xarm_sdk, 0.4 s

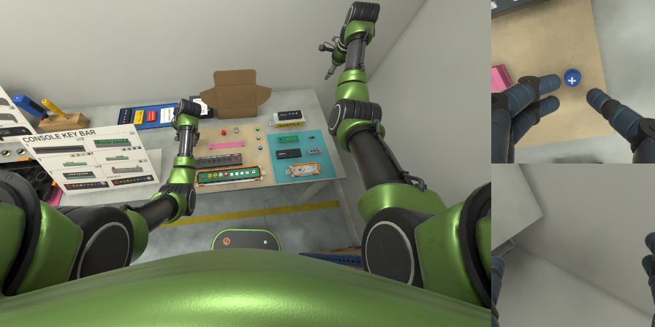R 859 -357 308, 70 -12 -71, 70 -12 71, 126, tips 0 -75 146, 12 74 147, -12 74 147. L 594 287 53, -2 -5 -100, 21 98 -5, 24, tips 0 21 146, 12 -20 146, -12 -20 147. Camera 97 1 835, 43 1 -90, 2 -100 0
right.set_servo_cartesian([858.9, -357.0, 307.6, 134.9, -0.1, 80.1])
right.set_gripper_position(850)
right.move_thumb(0.0, -74.9, 145.6)
right.move_index(11.5, 73.7, 146.7)
right.move_middle(-11.5, 73.7, 146.7)
left.set_servo_cartesian([593.7, 287.2, 53.5, -177.0, -0.3, 167.6])
left.set_gripper_position(161)
left.move_thumb(0.0, 21.3, 145.6)
left.move_index(11.5, -19.6, 146.5)
left.move_middle(-11.5, -19.8, 146.7)

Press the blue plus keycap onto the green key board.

right.set_servo_cartesian([858.9, -356.9, 307.7, 134.9, -0.1, 80.1])
right.move_thumb(0.0, -74.8, 145.6)
right.move_index(11.5, 73.6, 146.8)
right.move_middle(-11.5, 73.6, 146.8)
left.set_servo_cartesian([592.7, 285.9, 19.7, -177.0, -0.3, 167.6])
left.set_gripper_position(104)
left.move_thumb(0.0, 16.3, 145.6)
left.move_index(11.5, -15.1, 146.5)
left.move_middle(-11.5, -15.3, 146.7)
